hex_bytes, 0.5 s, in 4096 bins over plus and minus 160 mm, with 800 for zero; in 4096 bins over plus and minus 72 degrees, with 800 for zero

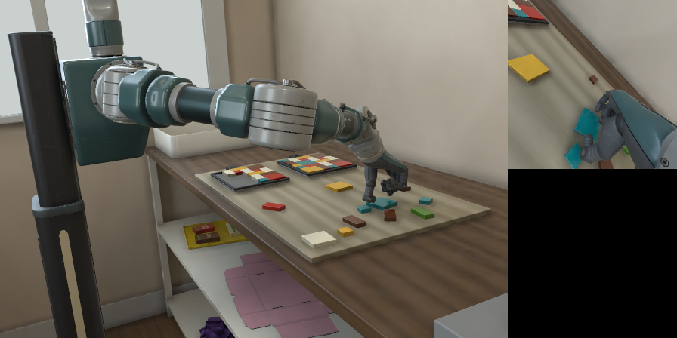R 274 374 1062, 0 100 0, 80 0 60, 30, tips 16 15 108, 16 78 108, 6 43 74, -10 40 66, -21 39 59. Base. Camera 400, -2 25 97, 100 7 0

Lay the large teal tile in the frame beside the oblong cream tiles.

8047FB865800800800BEA80282F7F77FF7E57FF800800800800800800800800800800800800
